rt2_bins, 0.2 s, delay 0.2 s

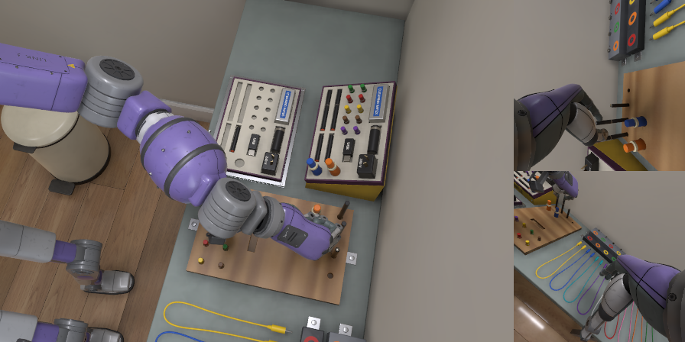R 362 -192 130, -10 0 -99, 99 0 -10, 96, tips 15 -12 123, 21 106 124, 4 106 125, -13 107 122. L 663 111 96, 46 52 -72, -75 66 0, 8, tips 15 -30 124, 15 -63 125, 7 -43 74, -10 -40 66. Base. Camera 572 -119 914, -4 37 -93, 100 7 -2

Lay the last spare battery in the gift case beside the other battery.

0 128 128 128 128 128 128 0 128 128 128 128 128 128 128 128 128 128 128 128 133 122 112 136 119 121 234 128 128 128 128 128 128 128 128 128 128 128 128 128 128 128
